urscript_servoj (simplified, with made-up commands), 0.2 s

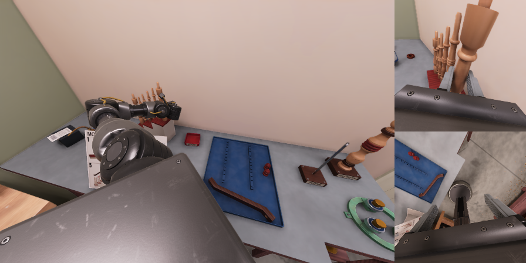R joints 139 14 -102 99 -84 47 173, 443 -111 565, 0 0 -100, 0 -100 0, 110. L joints -60 70 42 104 -14 -89 120, 269 846 310, -4 97 -25, 100 4 1, 30. Torso joints 938. Base. Head 60 42. Camera 90 69 759, 37 64 -67, 87 -50 0
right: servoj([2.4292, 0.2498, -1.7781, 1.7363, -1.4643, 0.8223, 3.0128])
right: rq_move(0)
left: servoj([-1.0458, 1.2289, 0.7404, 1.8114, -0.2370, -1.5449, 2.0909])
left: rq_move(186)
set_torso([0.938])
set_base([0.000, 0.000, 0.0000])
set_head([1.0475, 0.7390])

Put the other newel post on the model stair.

right: servoj([2.4298, 0.2372, -1.7821, 1.7217, -1.4662, 0.8256, 3.0069])
left: servoj([-1.0096, 1.2266, 0.6928, 1.7866, -0.2318, -1.5219, 2.0939])
left: rq_move(255)
set_base([0.000, 0.000, 0.0003])
